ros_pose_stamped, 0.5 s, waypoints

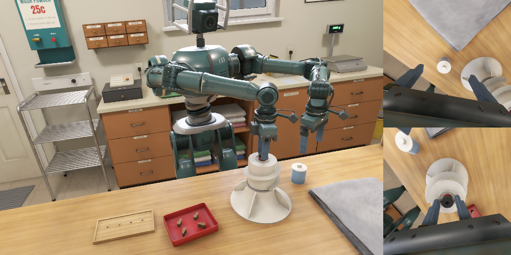R 533 19 1053, -1 -1 -100, 95 -31 0, 37. L 520 235 1028, 0 1 -100, 37 -93 -1, 110. Base. Camera 1155 -410 1508, -87 26 -43, 32 95 -7
right_pose: {position: {x: 0.5327, y: 0.0191, z: 1.0531}, orientation: {x: 0.809, y: 0.588, z: -0.007, w: 0.004}}
right_gripper: {position: 0.0366}
left_pose: {position: {x: 0.5196, y: 0.2348, z: 1.0277}, orientation: {x: -0.982, y: -0.190, z: -0.001, w: 0.003}}
left_gripper: {position: 0.1095}
base: {forward: 0.0000, left: 0.0000, turn_left: 0.000}

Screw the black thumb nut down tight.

right_pose: {position: {x: 0.5329, y: 0.0190, z: 1.0533}, orientation: {x: 0.340, y: 0.940, z: -0.008, w: -0.001}}
base: {forward: -0.0001, left: 0.0000, turn_left: 0.000}
